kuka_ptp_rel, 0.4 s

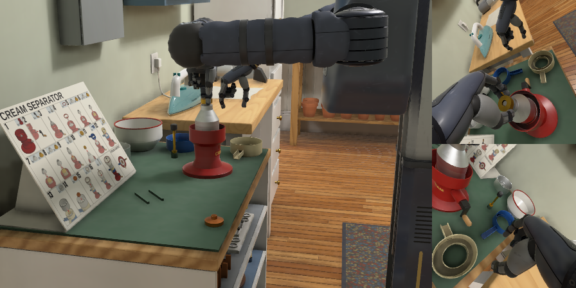R joints 49 100 -68 119 88 -33 -3, 426 -411 159, 0 0 -100, 92 39 0, 36, tips 15 12 124, 15 82 125, 7 44 75, -10 40 65, -22 39 59. L joints 87 7 -89 94 78 -56 16, 463 -164 223, 0 1 -100, -29 96 1, 27, tips 16 -26 124, 24 -67 125, 6 -68 125, -10 -40 60, -21 -40 54. Torso joints 711. Base. Camera 156 1319 517, 18 -95 -27, -98 -19 0

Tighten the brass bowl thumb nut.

R: GRIP(35.5)
L: PTP_REL {A1 -4.73, A2 -6.28, A3 7.59, A4 -18.06, A5 24.02, A6 -14.33, A7 -54.86}
L: GRIP(12.3)
L: SET_ring({ring_x 0.1, ring_y -0.9, ring_z -1.6})
L: SET_little({little_x -0.5, little_y -0.8, little_z -1.1})
